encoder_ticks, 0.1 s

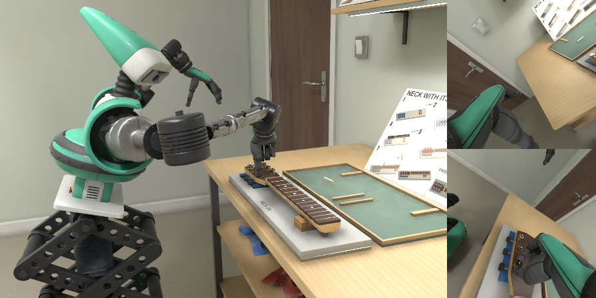R joints 133 71 -109 118 119 -59 -35, 471 -170 66, 0 -1 -100, 26 97 -1, 1, tips 15 35 124, 16 59 125, 7 44 65, -10 41 57, -22 41 52. L joints 110 75 -45 136 92 -104 58, 403 230 224, 0 0 -100, -100 0 0, 96, tips 15 12 123, 21 -106 124, 4 -106 125, -13 -107 122, -28 -104 102. Torso joints 116. Base. Camera 88 -1277 432, 24 94 -25, 97 -26 -5
3557,2859,805,3396,3400,1380,1654,1,15,35,124,16,59,125,7,44,65,-10,41,57,-22,41,52,3305,2907,1531,3598,3097,869,2705,96,15,12,123,21,-106,124,4,-106,125,-13,-107,122,-28,-104,102,116,0,0,2048

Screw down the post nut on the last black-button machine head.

3607,2905,767,3509,3157,1440,2084,0,17,49,120,18,47,121,7,45,64,-10,41,56,-22,41,51,3301,2909,1529,3599,3094,873,2705,96,15,12,123,21,-106,124,4,-106,125,-13,-107,122,-28,-104,102,117,0,0,2048
